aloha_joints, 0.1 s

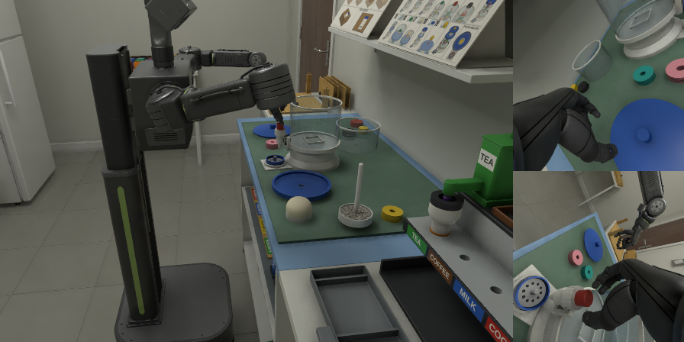R joints 111 35 -102 128 73 -45 8, 420 23 179, 44 -1 -90, 2 100 0, 35, tips 12 16 104, 20 63 105, 5 63 105, -9 34 55, -18 32 49. L joints 125 86 -125 107 101 -54 -15, 478 385 131, 0 0 -100, -85 53 0, 30, tips 13 -10 104, 13 -69 105, 5 -36 62, -9 -34 55, -18 -33 50. Torso joints 638. Base. Camera 173 -1239 603, 12 89 -43, 99 -13 -1
[2.184, 1.509, -2.177, 1.862, 1.757, -0.934, -0.265, 0.37, 0.013, -0.010, 0.104, 0.013, -0.069, 0.105, 0.005, -0.036, 0.062, -0.009, -0.034, 0.055, -0.018, -0.033, 0.050, 1.939, 0.605, -1.781, 2.231, 1.276, -0.780, 0.131, 0.43, 0.012, 0.016, 0.104, 0.020, 0.063, 0.105, 0.005, 0.063, 0.105, -0.009, 0.034, 0.055, -0.018, 0.032, 0.049, 0.638, 0.000, 0.000, 0.000]

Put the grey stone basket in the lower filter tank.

[2.184, 1.508, -2.177, 1.861, 1.757, -0.933, -0.265, 0.37, 0.013, -0.010, 0.104, 0.013, -0.069, 0.105, 0.005, -0.036, 0.062, -0.009, -0.034, 0.055, -0.018, -0.033, 0.050, 1.947, 0.612, -1.775, 2.232, 1.294, -0.784, 0.126, 0.43, 0.012, 0.016, 0.105, 0.020, 0.063, 0.105, 0.005, 0.063, 0.105, -0.009, 0.034, 0.056, -0.018, 0.033, 0.050, 0.638, 0.000, 0.000, 0.000]
